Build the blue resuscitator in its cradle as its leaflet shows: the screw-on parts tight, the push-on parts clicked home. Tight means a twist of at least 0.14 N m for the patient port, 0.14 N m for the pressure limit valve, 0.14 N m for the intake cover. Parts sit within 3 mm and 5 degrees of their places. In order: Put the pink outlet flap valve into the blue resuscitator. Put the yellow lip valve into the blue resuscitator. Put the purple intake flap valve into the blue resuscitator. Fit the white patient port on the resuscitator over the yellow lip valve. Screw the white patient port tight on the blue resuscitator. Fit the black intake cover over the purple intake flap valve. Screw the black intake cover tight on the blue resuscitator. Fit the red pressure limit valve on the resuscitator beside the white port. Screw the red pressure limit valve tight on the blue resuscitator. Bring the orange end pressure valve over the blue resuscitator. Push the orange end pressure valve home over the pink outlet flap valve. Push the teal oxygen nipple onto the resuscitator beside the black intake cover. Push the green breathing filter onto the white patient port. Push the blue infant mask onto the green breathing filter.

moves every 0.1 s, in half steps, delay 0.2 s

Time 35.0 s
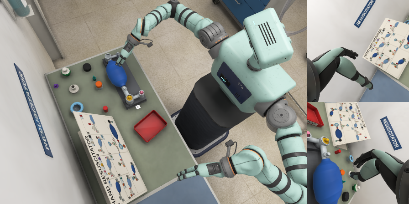C567 R481738403460591492457473414022t513522604i520557605m506557605e549726483 L551695264464591479591539512081t513510603i520411604m506411605e650691245

hold
hold
B499498503
B497491512
B495482525
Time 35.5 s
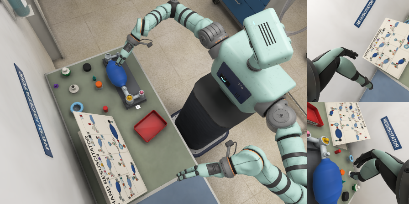C567 R481738403460591492457473414022t513522604i520557605m506557605e548726483 L551695264464591479591539512081t513510603i520411604m506411605e650691245

B493473539
B490465550
B489459559
R500498506 B488453566
